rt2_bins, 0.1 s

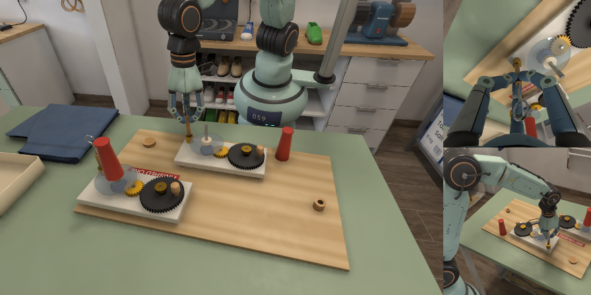R 407 -174 945, 5 0 -100, 90 43 5, 5, tips 0 -8 145, 10 5 146, -11 6 146. Base. Camera 924 84 1318, -73 -22 -65, -30 95 1

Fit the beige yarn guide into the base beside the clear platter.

0 128 128 126 128 128 128 255 128 128 128 128 128 128 128 128 128 128 128 128
